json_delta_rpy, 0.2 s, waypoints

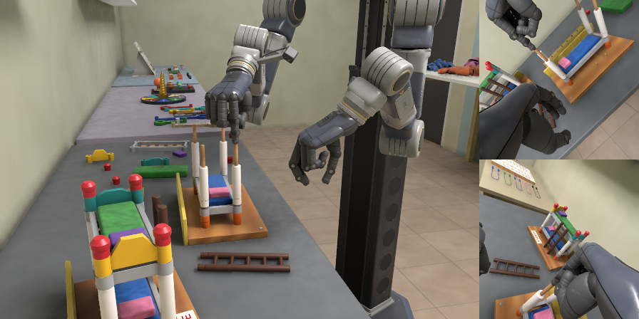R 476 102 206, 14 18 -97, 86 47 21, 0, tips 21 45 80, 17 48 125, 6 43 75, -10 40 66, -22 39 60. L 364 219 132, 0 0 -100, -81 59 0, 25, tips 15 -27 124, 23 -67 126, 7 -67 125, -10 -40 66, -21 -39 59. Base. Camera 929 761 426, -55 -78 -32, -82 58 -1

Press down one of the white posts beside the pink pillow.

{"right": {"position": {"x": -1.7, "y": 0.0, "z": -11.4}, "thumb": {"thumb_x": 0.1, "thumb_y": -0.8, "thumb_z": 0.6}, "index": {"index_x": -0.1, "index_y": -0.5, "index_z": -0.1}, "middle": {"middle_x": 0.2, "middle_y": -0.3, "middle_z": 0.1}, "ring": {"ring_x": -0.2, "ring_y": 0.3, "ring_z": 0.5}, "little": {"little_x": 0.5, "little_y": 0.0, "little_z": 0.3}}, "left": {"position": {"x": -0.1, "y": -0.1, "z": 0.0}, "thumb": {"thumb_x": 0.1, "thumb_y": 0.5, "thumb_z": 0.0}, "index": {"index_x": 0.5, "index_y": -0.5, "index_z": 0.1}, "ring": {"ring_x": -0.1, "ring_y": 0.1, "ring_z": -0.3}, "little": {"little_x": 0.3, "little_y": -0.1, "little_z": 0.1}}, "base": {"forward": 0.1, "left": 0.0, "turn_left": 0.0}}
